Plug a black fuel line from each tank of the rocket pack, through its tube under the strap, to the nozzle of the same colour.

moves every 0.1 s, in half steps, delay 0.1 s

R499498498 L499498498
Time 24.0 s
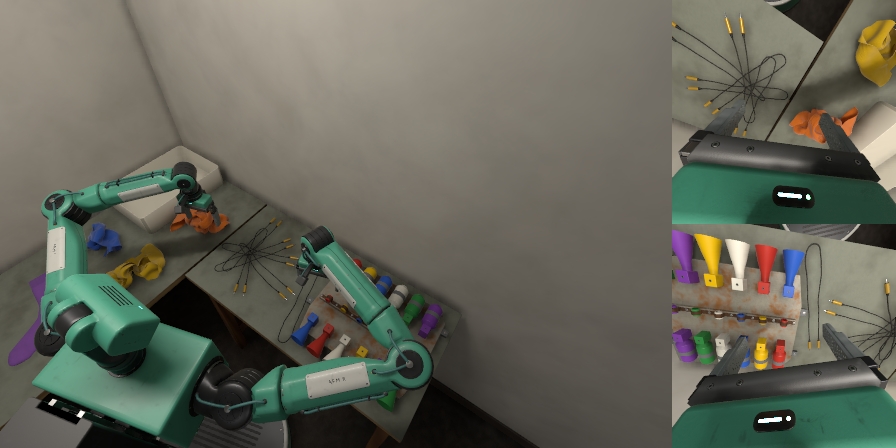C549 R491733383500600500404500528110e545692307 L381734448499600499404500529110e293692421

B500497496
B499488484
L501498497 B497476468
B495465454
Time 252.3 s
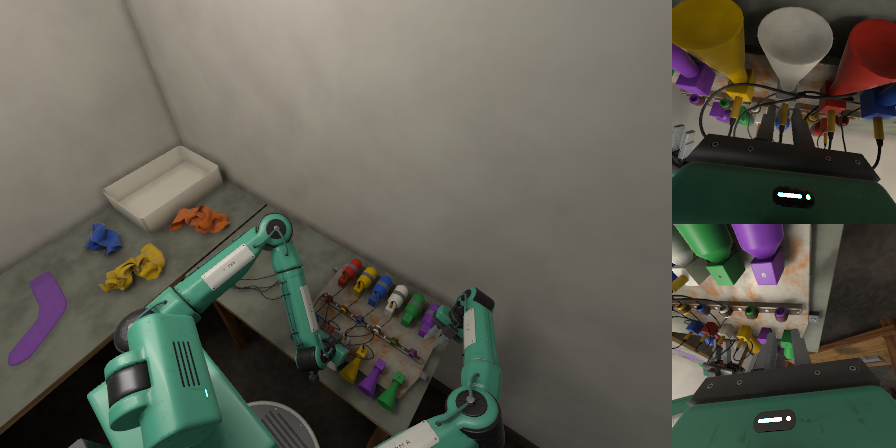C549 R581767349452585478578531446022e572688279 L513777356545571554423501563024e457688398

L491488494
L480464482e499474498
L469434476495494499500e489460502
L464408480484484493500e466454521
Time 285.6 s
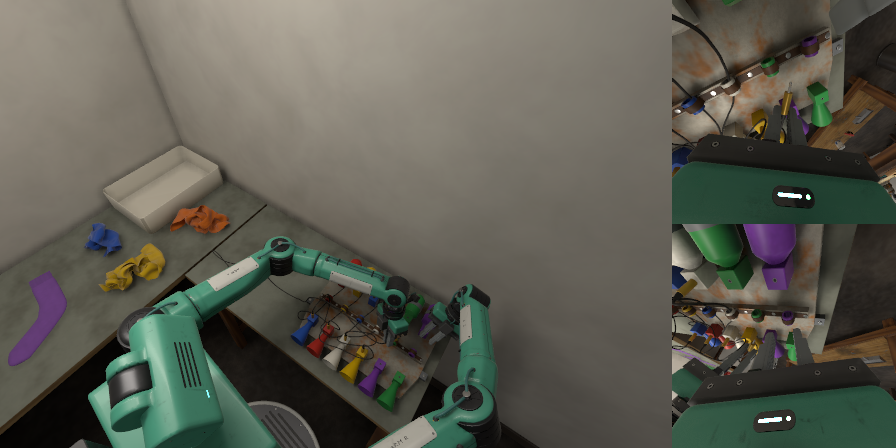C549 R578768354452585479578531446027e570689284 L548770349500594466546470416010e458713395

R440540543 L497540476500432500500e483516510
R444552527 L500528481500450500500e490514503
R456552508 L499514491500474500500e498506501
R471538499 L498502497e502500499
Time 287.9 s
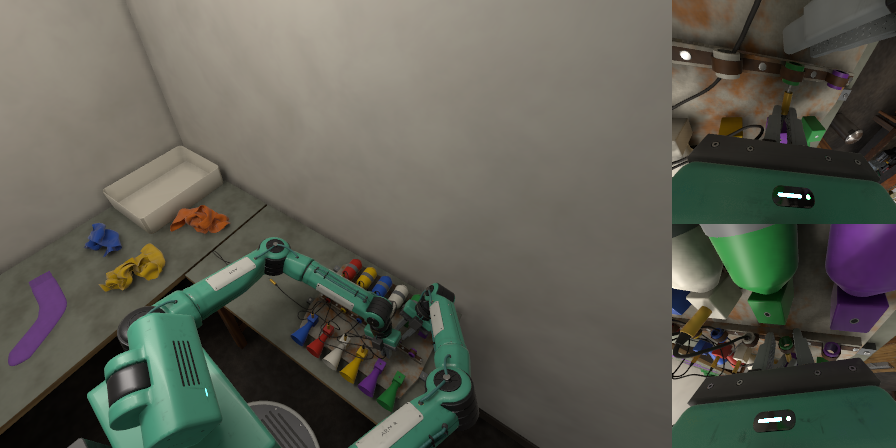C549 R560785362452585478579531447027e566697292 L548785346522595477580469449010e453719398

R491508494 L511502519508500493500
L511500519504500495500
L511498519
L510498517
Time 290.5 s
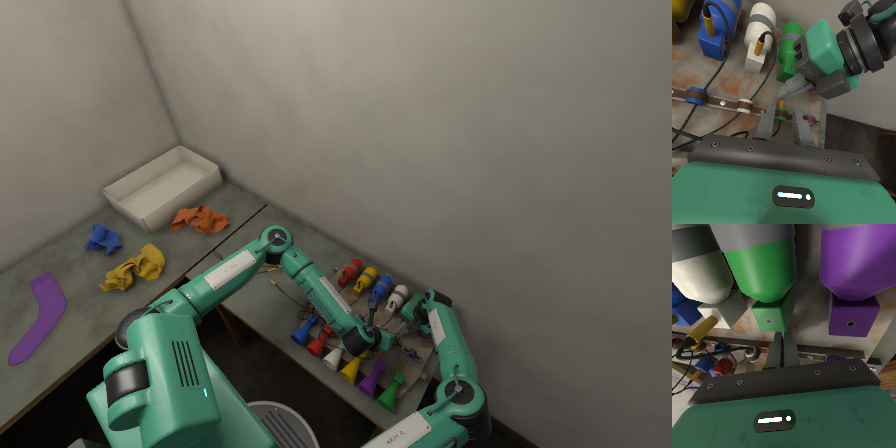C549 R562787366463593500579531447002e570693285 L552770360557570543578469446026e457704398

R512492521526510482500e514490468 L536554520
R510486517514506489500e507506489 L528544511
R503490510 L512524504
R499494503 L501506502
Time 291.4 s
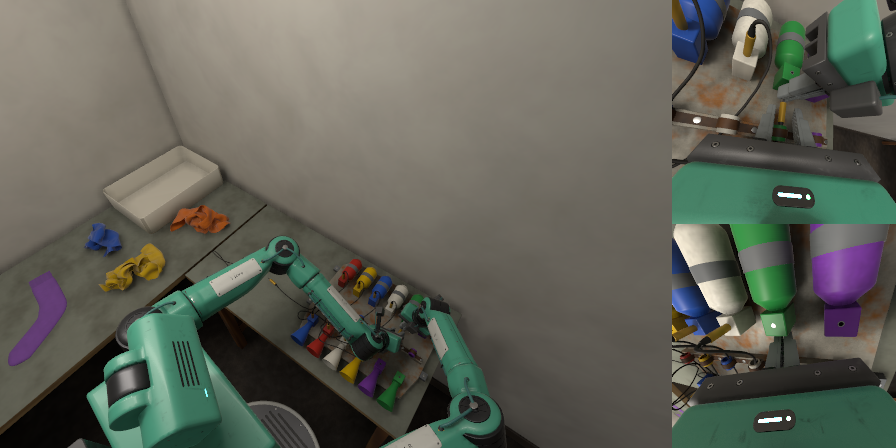C549 R565786370475595518579531447002e573690277 L560781364558567546578469446026e461710393

L506520506492500507500
L505514504493500504500
L501506502
L498498501
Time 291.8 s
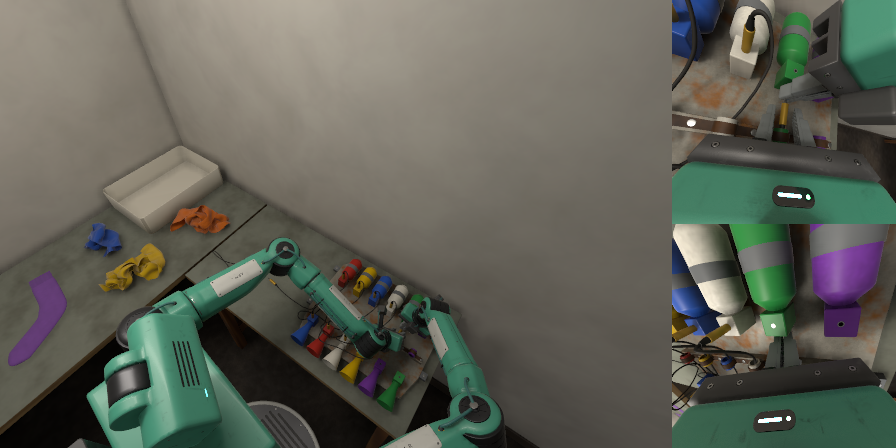C549 R565786370474595518579531447002e573690277 L561784364556571543579469448026e461712393

hold
L497496499500500500474
hold
hold
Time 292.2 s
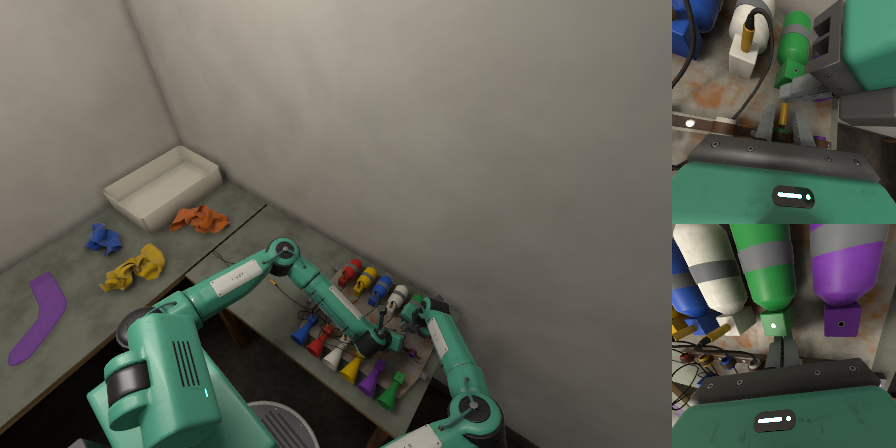C549 R565786370474595518579531447002e573690277 L561784364556571543579469448024e461712393

hold
hold
hold
R498498501502500499520
hold
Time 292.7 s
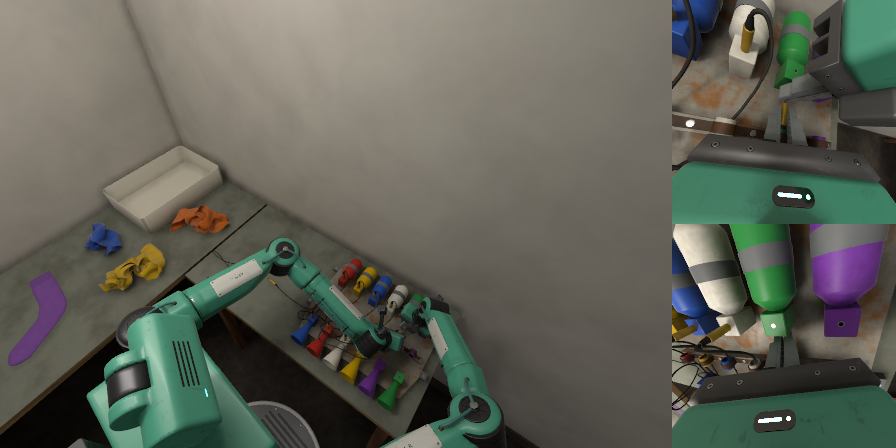C549 R565786370474595518579531447003e573690277 L561784365556571543580469448010e461712393

R497498499
hold
R503478493497498502500
R513444483490496506500
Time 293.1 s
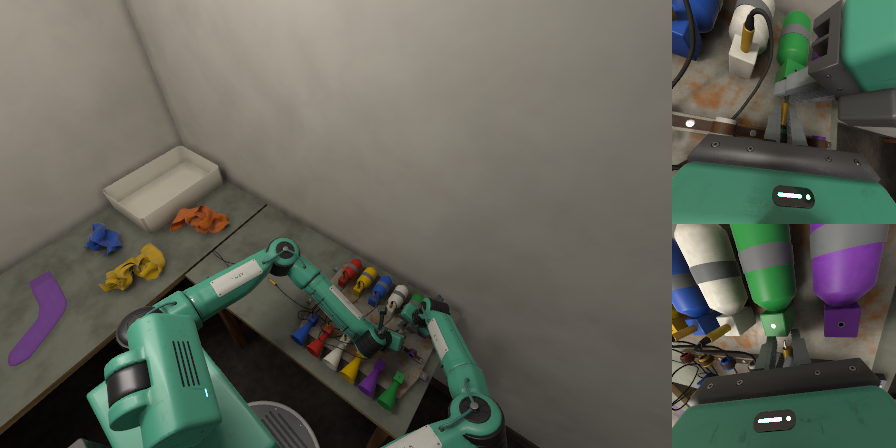C549 R565786370474595518579531447022e574690277 L561784364556571543579469448010e461712393

R529424466483494510500 L501494506503500498500
R542430449475490517500 L507488515507500496500
R555450436470488520500 L510478517512500493500
R562470428469488521500 L507468512518500487500
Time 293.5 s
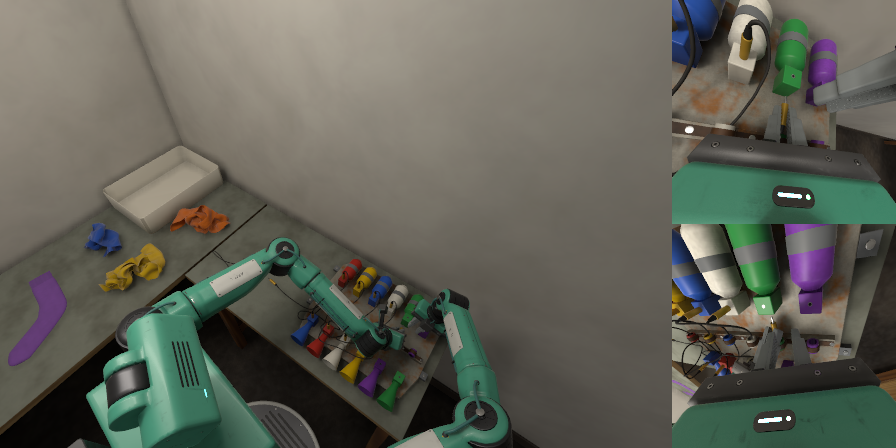C549 R573772362465594503579531447022e574686275 L562783366557569545579469447010e461711393

R566480423470488520500 L502464508505488478500
R571484420474488518500 L500464507475466466500
R566486427479490512500e493524519 L497470507449448458500
R557490440e499514510 L495476508437438454500
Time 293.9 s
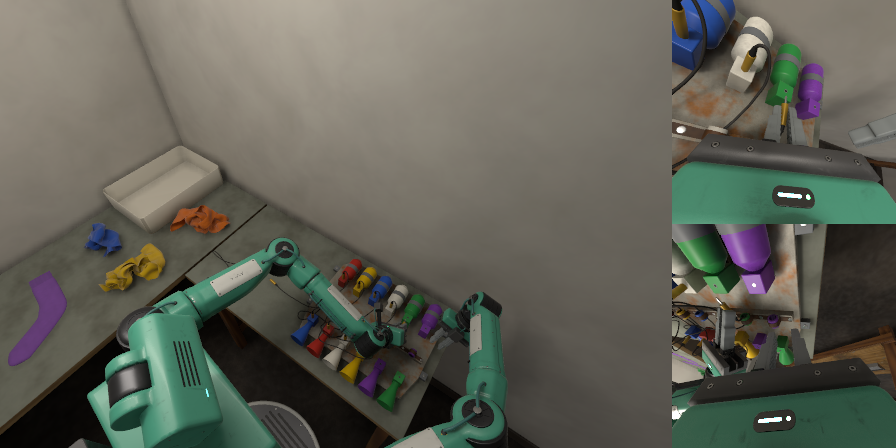C549 R588768346453586481579532447022e574690276 L564776368561561551579452462010e460713394

R538494458 L496478509433434451500
R517498478 L498480508433434451500e478560499
L500480507434434453500
R496498500 L502480508434432453500
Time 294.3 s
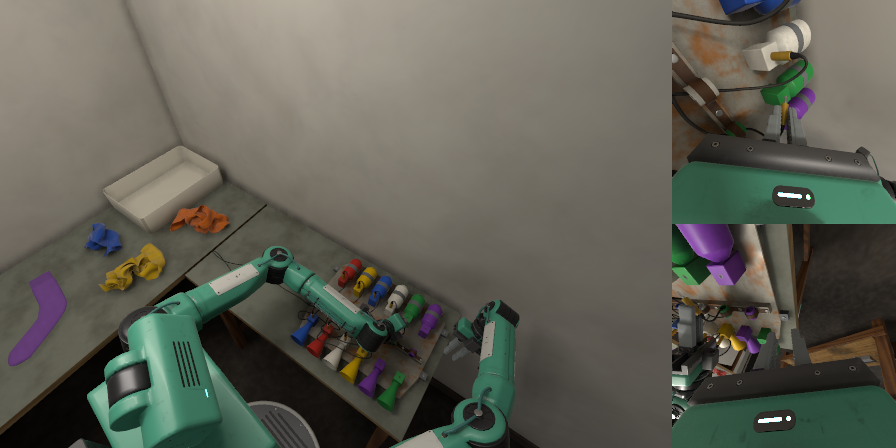C549 R595767339452585478579531447022e575691274 L564772370559564549559424528010e455725395

L503482510436430452500
L505482509437430454500
L507484508437430454500e498556466
L509486511440428455500e502550461
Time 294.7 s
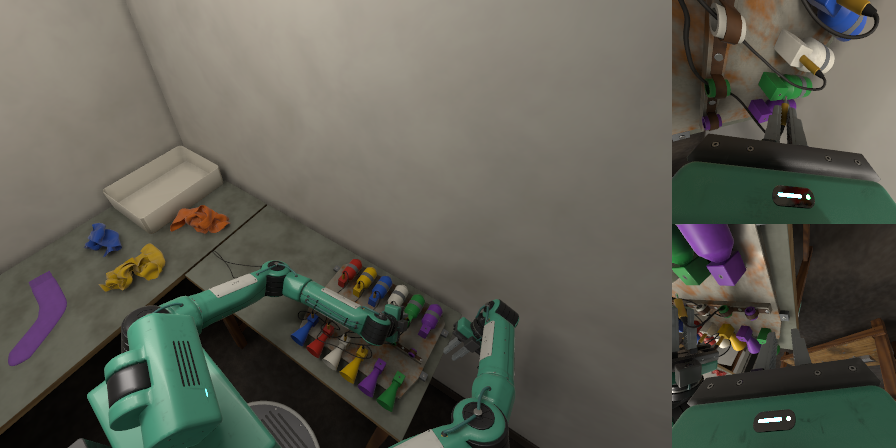C549 R595767339453585478579531447022e575691275 L565769372556568548506440579010e453739390

L510492513440428455500e506550456
L513500513440426455500e507552449
L512510512449438463500e507544454
L510518513467458476500e504528467
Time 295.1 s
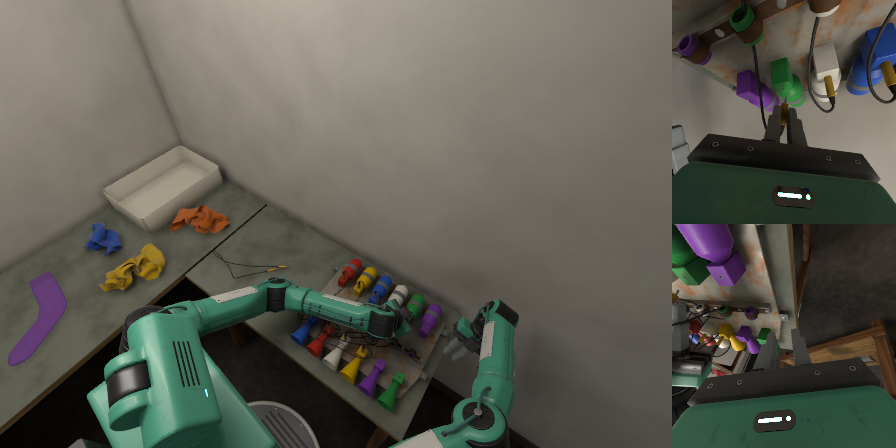C549 R595767339453585478579531447022e575691275 L568768375553571546447485584010e453750381

L506516510483478487500
L501506506
hold
hold
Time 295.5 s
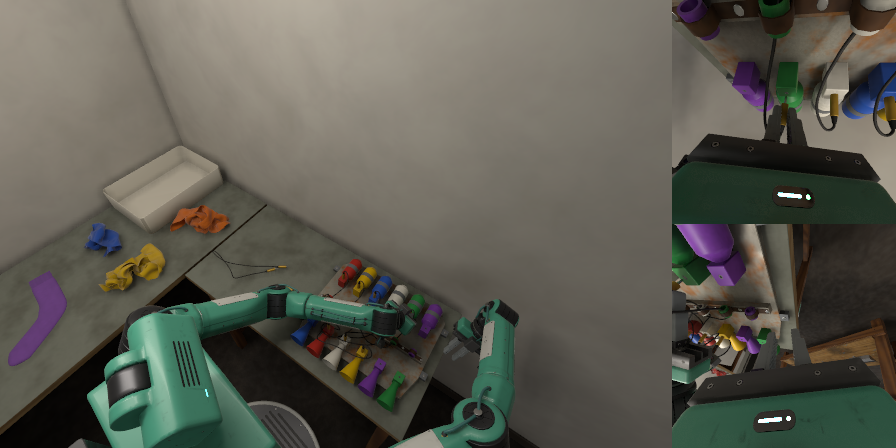C549 R595767339453585478579531447022e575691275 L569771376553572546435499576010e454754377

hold
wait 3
L497498499500500496500
L498500501
L498504501500500496500
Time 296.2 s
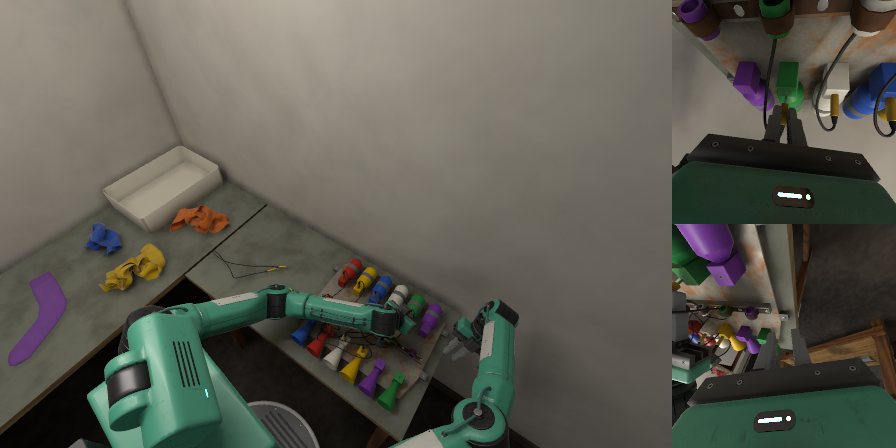C549 R595767339453585478579531447022e575691275 L569772376554571546435500576010e454754377

L498504501
L497508499
L497510499
L497514499
